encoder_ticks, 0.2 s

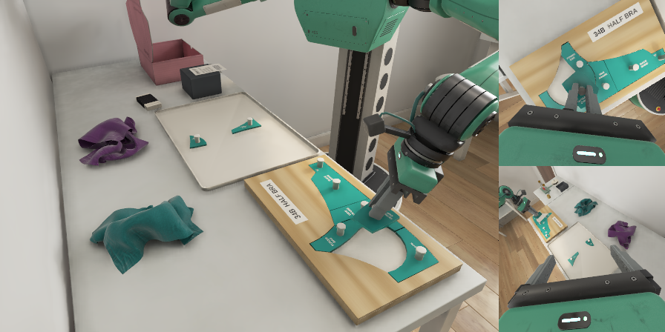R joints 64 49 -21 131 -99 94 32, 502 -206 382, 60 49 -64, 59 -81 -7, 110. L joints 82 54 -86 63 -76 74 -56, 727 451 85, 16 -32 -93, -89 -46 0, 15. Torso joints 560. Base. Camera 1219 616 501, -60 -57 -56, -67 74 -3
2776,2610,1813,3542,927,3122,2415,110,2984,2658,1073,2770,1185,2886,1412,15,560,0,0,2048

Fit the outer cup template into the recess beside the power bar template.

2776,2610,1813,3542,926,3122,2414,110,2970,2652,1075,2744,1189,2890,1360,13,560,0,0,2048
